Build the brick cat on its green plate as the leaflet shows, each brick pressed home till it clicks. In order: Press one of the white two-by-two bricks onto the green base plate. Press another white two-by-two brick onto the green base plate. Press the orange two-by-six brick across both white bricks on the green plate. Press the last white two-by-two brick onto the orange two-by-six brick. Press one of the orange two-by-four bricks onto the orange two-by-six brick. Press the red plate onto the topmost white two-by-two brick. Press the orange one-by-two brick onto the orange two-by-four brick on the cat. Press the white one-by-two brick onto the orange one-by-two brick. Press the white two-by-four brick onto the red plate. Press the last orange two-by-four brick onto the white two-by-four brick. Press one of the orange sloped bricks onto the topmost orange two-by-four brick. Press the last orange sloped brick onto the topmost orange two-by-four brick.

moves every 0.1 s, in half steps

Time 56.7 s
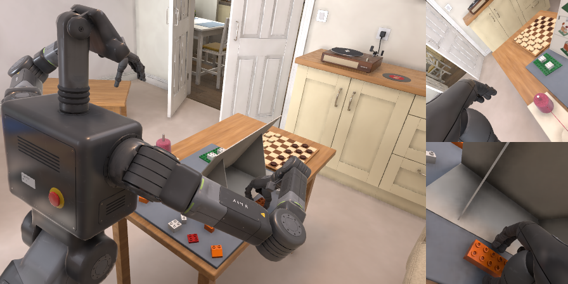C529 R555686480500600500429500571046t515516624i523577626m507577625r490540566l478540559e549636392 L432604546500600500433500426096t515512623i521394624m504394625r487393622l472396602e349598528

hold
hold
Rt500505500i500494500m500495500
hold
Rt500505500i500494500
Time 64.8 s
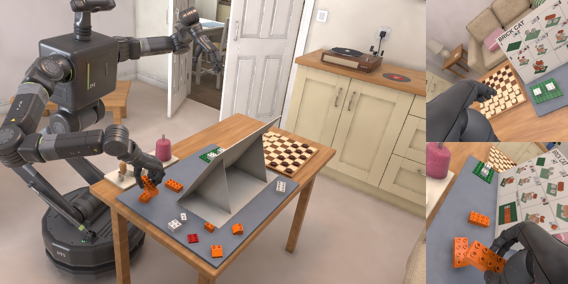C529 R460666474500600499583501556027t516524624i524566626m506566625r490543556l478542551e365628456 L500604607500600500414500551096t515512623i521394624m504394625r487393622l472396602e466598685

B512546478
B510540482
B508535484
B506528487
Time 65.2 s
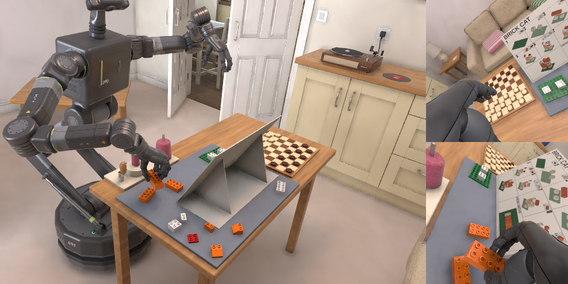C529 R464666484500600499586501550027t516524624i524566626m506566625r490543556l478542551e368628471 L512604615500600500417500556096t515512623i521394624m504394625r487393622l472396602e481598694

B505521490
B503514493
B502507496
hold
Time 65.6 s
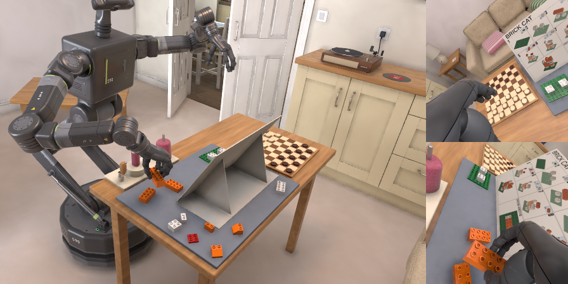C529 R465665487500600499587501549027t516524624i524566626m506566625r490543556l478542551e368628477 L516604617500600500418500557096t515512623i521394624m504394625r487393622l472396602e487598697

hold
hold
hold
hold
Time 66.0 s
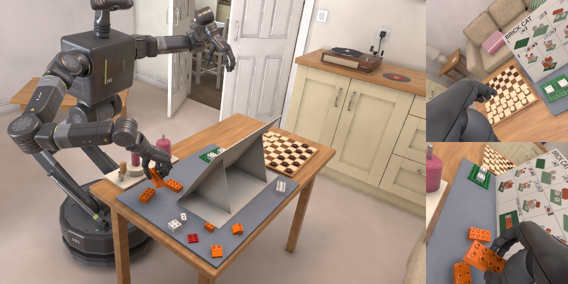C529 R464666486500600500587500549027t516524624i524566626m506566625r490543556l478542551e369628477 L515604616500600500418500557096t515512623i521394624m504394625r487393622l472396602e487598697

R512482520500508500500t500513497
R523464539500518500500
R538444562500528500500
R547434573500536500500
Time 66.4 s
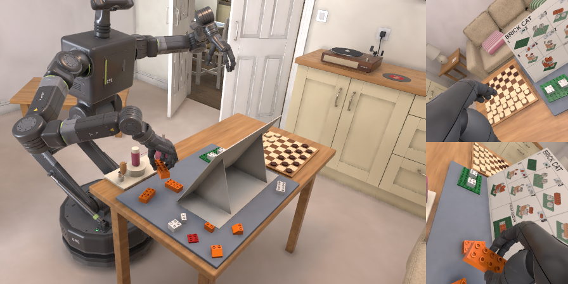C529 R470659494499600500593501537027t515524624i524566626m506566625r490543556l478542551e372628477 L515604616500600500418500557096t515512623i521394624m504394625r487393622l472396602e487598697

R552428581500538500500
R552428581500540500500
R554434584500540498500
R555442588500540498500
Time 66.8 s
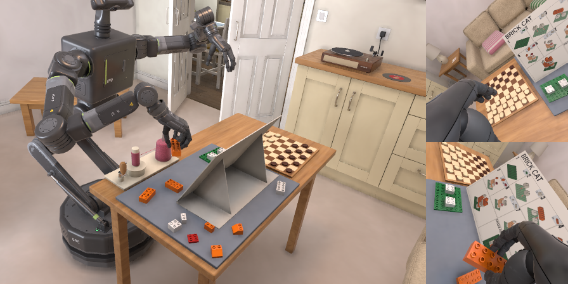C529 R480646510500600500599500511027t515524624i524566626m506566625r490543556l478542551e388628479 L516604616500600500418500557096t515512623i521394624m504394625r487393622l472396602e487598697

R558456592500540500500
R562468597500540500500
R562490597500540500500
R564508595500540498500
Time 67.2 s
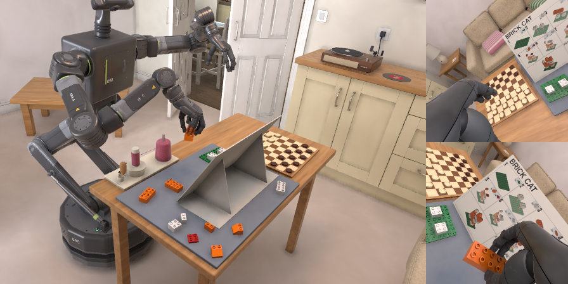C529 R493641529499600500599501484027t515524624i524566626m506566625r490543556l478542551e410628488 L516604617500600500418500557096t515512623i521394624m504394625r487393622l472396602e487598697

R565528591500540500500
R563544585500540500500
R560556579500538500500
R559566574500538498500e561518585
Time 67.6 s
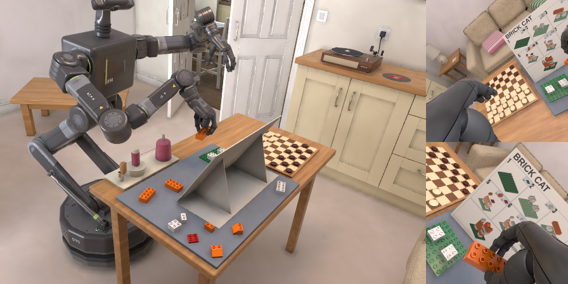C529 R506650546499600500591501459027t515524624i524566626m506566625r490543556l478542551e427631504 L516604617500600500418500557096t515512623i521394624m504394625r487393622l472396602e487598697

R557572570500538498500
R556576566500536498500
R552580563500534498500
R547582557500532498500e537508588
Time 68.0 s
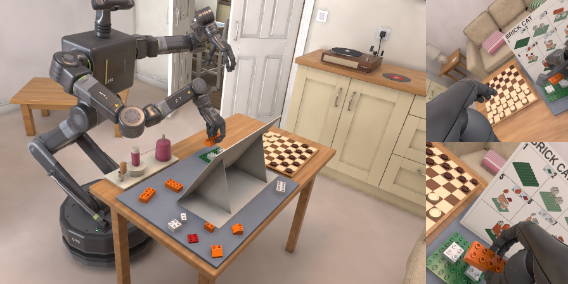C529 R517666559500600500578500438027t515524624i524566626m506566625r490543556l478542551e437635522 L516604617500600500418500557096t515512623i521394624m504394625r487393622l472396602e487598697

R533572541500524498500e528494562
R519554521500514498500e518488533
R507530507500506500500e508492513
R500510500500502500500
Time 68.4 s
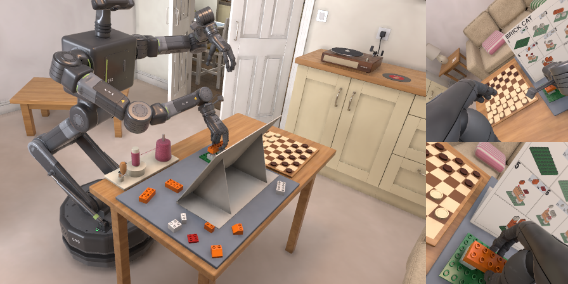C529 R521676563499600500572500431027t515524624i524566626m506566625r490543556l478542551e440633531 L516604617500600500418500557096t515512623i521394624m504394625r487393622l472396602e487598697

hold
R498496500
hold
R498502498500502500500t502520494i498488496m500491496r500500501
R497506494500506500500t504530490i498483494m500486494e502496500
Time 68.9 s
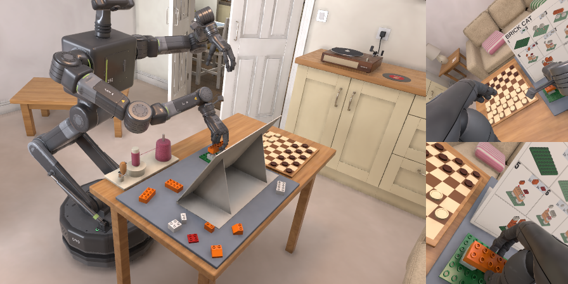C529 R521676563500600500572500431027t515524624i524566626m506566625r490543556l478542551e441633531 L516604617500600500418500557096t515512623i521394624m504394625r487393622l472396602e487598697

R497510494t504531489e502494498
R499512496500504498500e503492496
R498510498r500500499e502494498
hold
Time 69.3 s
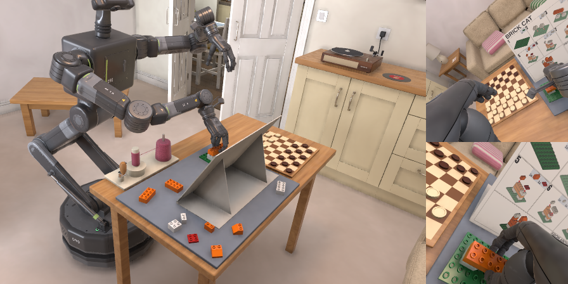C529 R521678562500600500570500428026t515525624i525565626m507566625r490543556l478542551e441632530 L516604617500600500418500557096t515512623i521394624m504394625r487393622l472396602e487598697

hold
hold
R496500497502502500500
R496500497502504500500e504492501
hold
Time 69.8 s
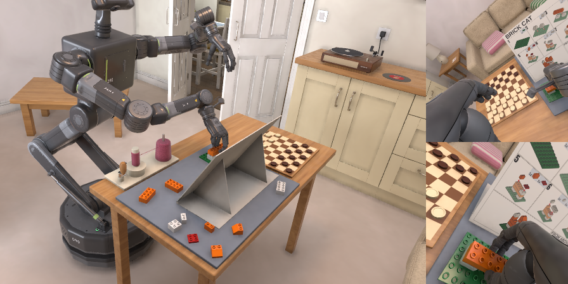C529 R521678562500600500569500427026t515525624i525565626m507566625r490543556l478542551e441632530 L516604617500600500418500557096t515512623i521394624m504394625r487393622l472396602e487598697

hold
R496498499
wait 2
R498504500t505532488i497482494m498485494
R498512500t505534488e504494503
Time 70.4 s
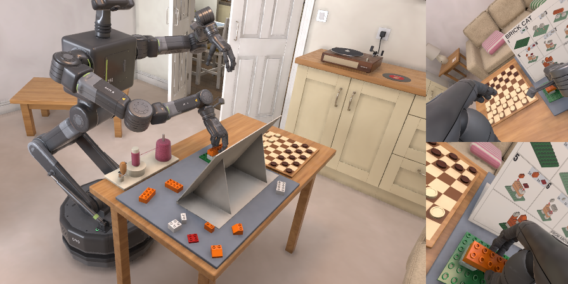C529 R521678562500600501568500427026t515525624i525565626m507566625r490543556l478542551e441631530 L516604617500600500418500557096t515512623i521394624m504394625r487393622l472396602e487598697

R496518499t505534487m499485493e504492501
R496522497e504492501
R496526497e502498500
R498530498t504534487m499486495e502500502
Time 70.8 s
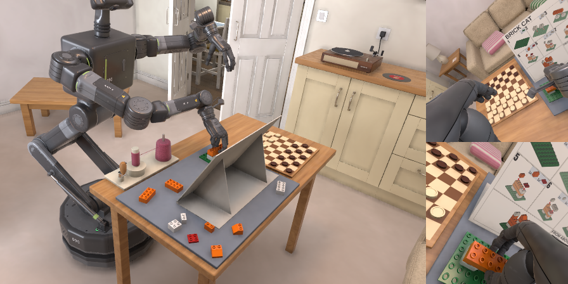C529 R521679562501600500569500427026t515525624i525564626m507565624r490543556l478542551e442629529 L515604617500600500418500557096t515512623i521394624m504394625r487393622l472396602e487598697

R496528497
R496522499
R496514499
R496504499e504490499
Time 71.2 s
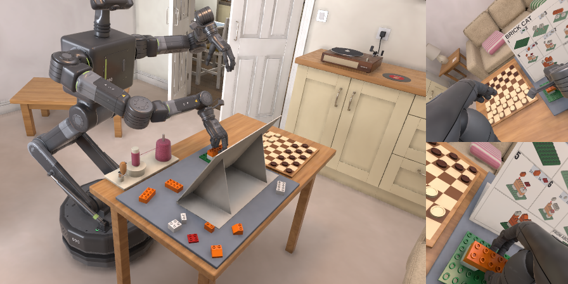C529 R521680562501600500568500427026t515524624i525564625m507565624r490543556l478542551e442628529 L515604617500600500418500557096t515512623i521394624m504394625r487393622l472396602e487598697

R496504499500500502500
hold
hold
R496500499t503527492i497486496m499489496
R496498499t501509498i499495499m500496499
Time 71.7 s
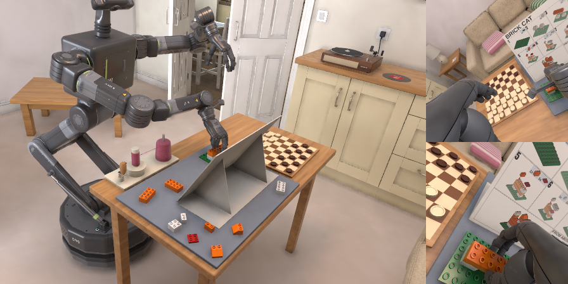C529 R521680562501600500568500427026t515524624i525564626m507565624r490543556l478542551e443626528 L516604617500600500418500557096t515512623i521394624m504394625r487393622l472396602e487598697

R496496499t500499500i500501500m500501500
R496494499t500499500
Rt500499500i500502500m500502500
R498492500t500499500i500502500m500502500
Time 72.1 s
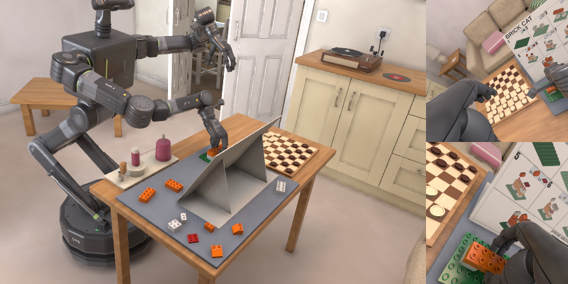C529 R521679562500600500568500427031t515522625i525566626m507567625r490543556l478542551e443626528 L516604617500600500418500557096t515512623i521394624m504394625r487393622l472396602e487598697

R498488500t500496500i500507500m500506500r500499501l500499501
R496480497t500492499i500511499m500510500r500499502l500500503
R490468483t500495500i499509500m500508501r500498506l500499503
R481456463i499505500r500499504l501497504
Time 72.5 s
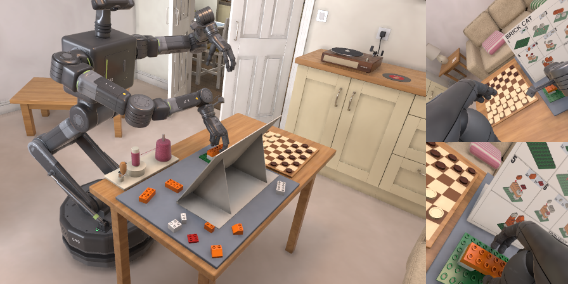C529 R520676561500600500568500427046t515516624i525576625m507576625r490542558l478541553e443625526 L516604617500600500418500557096t515512623i521394624m504394625r487393622l472396602e487598697

R466454433m499501500r500497504l501498505
R453458411r500498503l500500503e461484410
R443466394t500501500r500499503l500501503e447484400
R443472394l501500502e440486405
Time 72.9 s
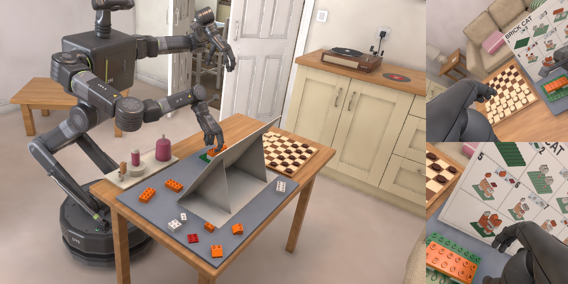C529 R512668546501600500568500427047t514516624i524577626m506577625r490539563l478540558e435622510 L516604617500600500418500557096t515512623i521394624m504394625r487393622l472396602e487598697

R442478391r500500502l501500501e431490410
R444482392r500501502l501500501e428490418
R444482392l500500501e421488423
R444484392e419486429
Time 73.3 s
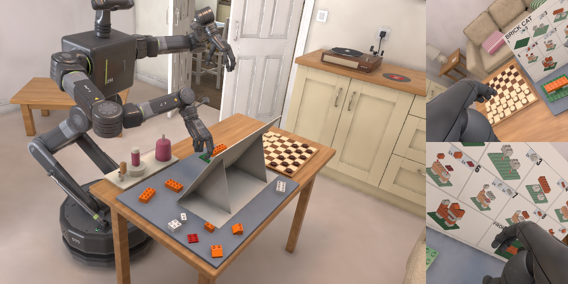C529 R502664525501600500568500427047t515516624i524577626m506577625r490540566l479540559e421620493 L516604617500600500418500557096t515512623i521394624m504394625r487393622l472396602e487598697

R442484391e414486434
R442484389502500498500e409486440
R444484392e408484448
R444486388502500498500e407484453
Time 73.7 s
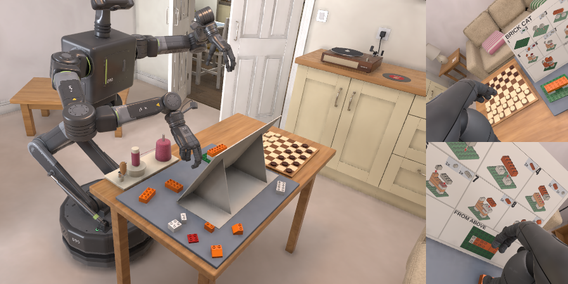C529 R492662506501600501569500427047t515516624i524577626m506577625r490540566l479539560e403617481 L516604617500600500418500557096t515512623i521394624m504394625r487393622l472396602e487598697

R448486388503500496500e408482462
R450490387505500495500e409484468
R461498386507498493500e416488477
R471510381509498491500e427494484
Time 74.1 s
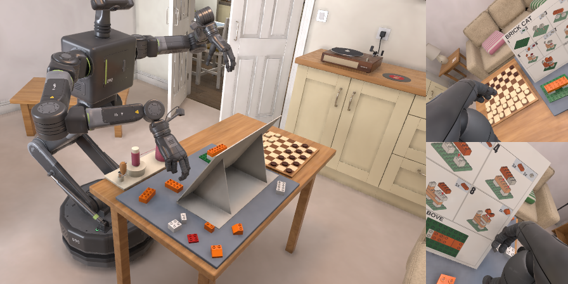C529 R481660481504600504569500427047t515516624i524577626m506577625r490540566l479539560e386614475 L515604616500600500418500557096t515512623i521394624m504394625r487393622l472396602e487598697

R489522382512498487500e451500491
R503536385512498485500e474506497
R514550393512498485500
R517558401512498487500
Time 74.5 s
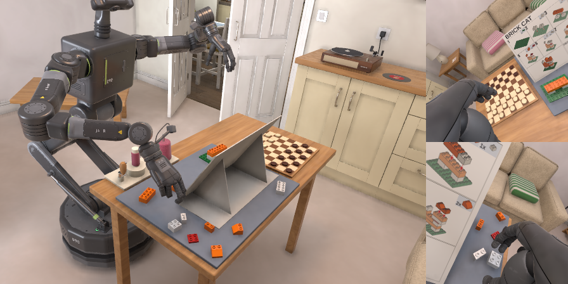C529 R482667459512598513570500429047t515516624i524577626m506577625r490540566l479539560e379615474 L515604616500600500418500557096t515512623i521394624m504394625r487393622l472396602e487598697

R513558429509500491500
R507550463505500495500
R504530488501500496500
hold
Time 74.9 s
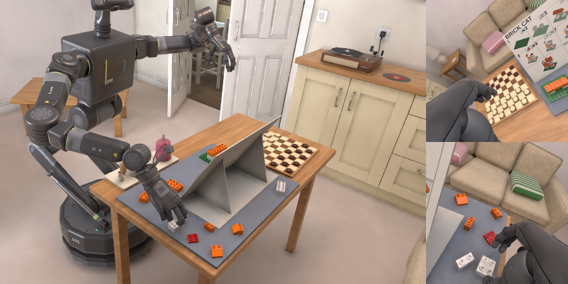C529 R484677449516597518571501429047t515516624i524577626m506577625r490540566l479539560e382619475 L515604616500600500418500557096t515512623i521394624m504394625r487393622l472396602e487598697

R500500502
hold
hold
R501516504
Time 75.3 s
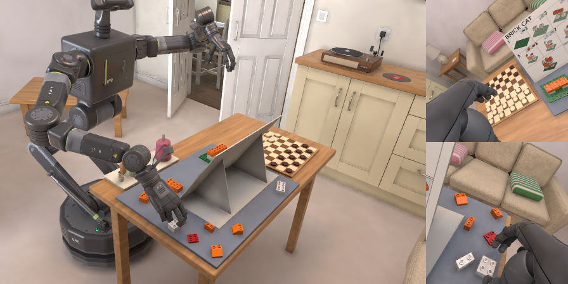C529 R484677449517597517570500429047t515516624i524577626m506577625r490540566l479539560e382619475 L515604616500600500418500557096t515512623i521394624m504394625r487393622l472396602e487598697

R503534504
R503546504
R502540502
R500524502
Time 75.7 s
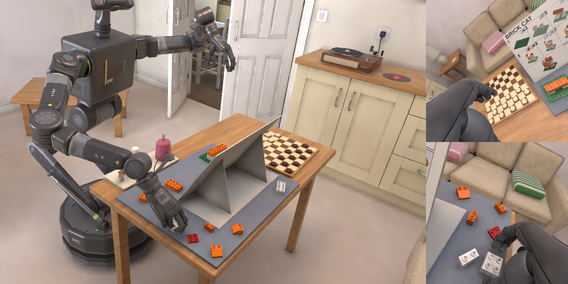C529 R485685449517597517570500429047t515516624i524577626m506577625r490540566l479539560e383622476 L516604616500600500418500557096t515512623i521394624m504394625r487393622l472396602e487598697

hold
hold
hold
hold
Rt500503500i500496500m500498501
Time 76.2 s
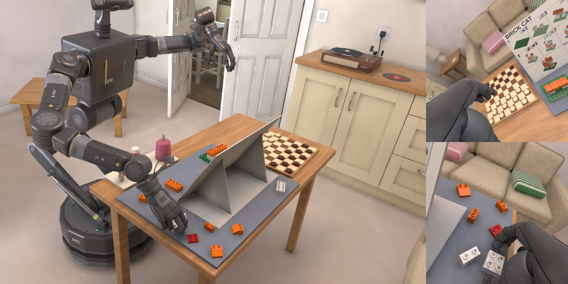C529 R485686449517597517570500429046t515516624i524577626m506577625r490540566l479539560e384623476 L515604616500600500418500557096t515512623i521394624m504394625r487393622l472396602e487598697

Rt500505500i500494500m500496501
Ri500494500m500495500
Rt500505500i500494500m500494500
Rt500504500i500494500m500494500
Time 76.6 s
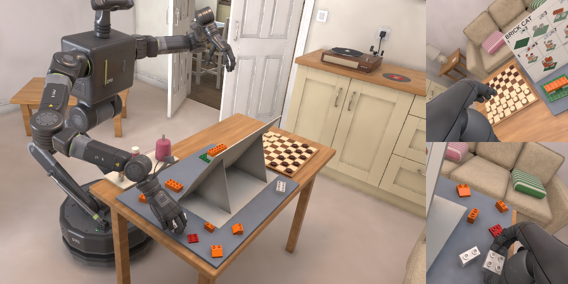C529 R485686449517597517570500429034t515522625i524570626m506571625r490540566l479539560e384623476 L515604616500600500418500557096t515512623i521394624m504394625r487393622l472396602e487598697

Rt500504500i500494500m500495500
Rt500505500i500493500m500494500
Rt501500500i500498500m500494500
Rt501502499i499497499m500499499
